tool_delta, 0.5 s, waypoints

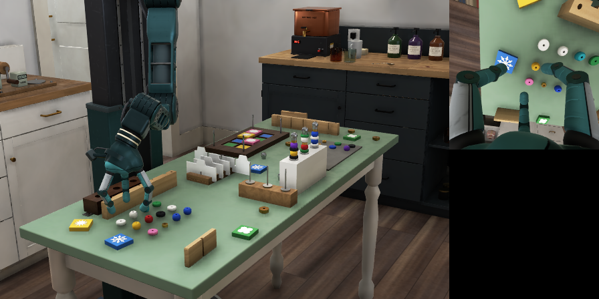R -255 556 1323, -1 100 1, 75 0 66, 69, tips 0 -42 152, 37 21 153, -37 22 153. Base. Camera 644, -1 30 95, 100 2 0

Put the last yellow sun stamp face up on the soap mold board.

R629434537500499526501t500500500i501500500m500500500 B500500500
